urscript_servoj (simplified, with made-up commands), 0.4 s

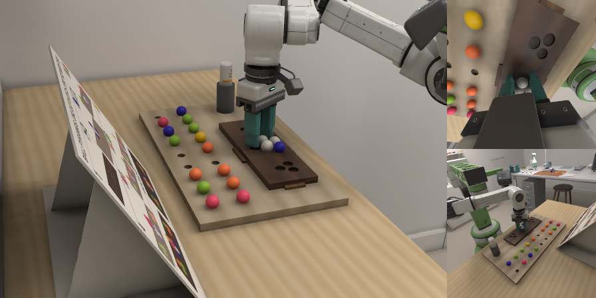R joints 44 107 -79 121 110 -91 125, 770 82 45, 0 0 -100, -73 -68 0, 35. Torso joints 196. Camera 954 1120 532, -10 -89 -44, -99 10 1
servoj([0.7763, 1.8671, -1.3713, 2.1172, 1.9278, -1.5824, 2.1891])
rq_move(161)
set_torso([0.196])

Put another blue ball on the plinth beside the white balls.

servoj([0.7574, 1.8724, -1.3351, 1.9814, 1.9412, -1.6573, 2.0090])
